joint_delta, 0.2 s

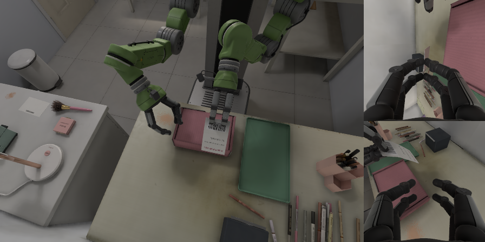R joints 7 4 51 69 87 -123 81, 611 -90 161, 35 65 -67, 88 -48 0, 34, tips 19 -25 146, 18 25 146, -18 25 147, -18 -25 147. L joints -30 -13 45 105 5 -102 54, 568 52 192, 84 5 -55, -54 -3 -84, 0, tips 18 5 146, 18 -6 146, -18 -8 146, -18 4 146. Torso joints 585. Base. Camera 831 60 691, -41 -21 -89, -31 95 -8

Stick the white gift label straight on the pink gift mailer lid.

R500499498501498503497500t500501500i500500500m500499500r500500500 L422488499504462454579500t500492496i500513494m500511495r500488494 T502
